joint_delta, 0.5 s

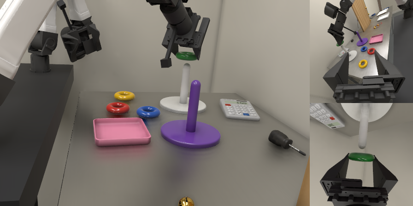R joints 37 36 76 11 80 -7, 526 81 967, 55 63 -54, -75 66 0, 69. L joints -45 10 151 84 19 4, 225 237 994, 47 -87 -14, -84 -40 -36, 75. Camera 256 -751 1093, 20 93 -31, 98 -19 7

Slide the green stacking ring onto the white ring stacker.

R503517483502500502490
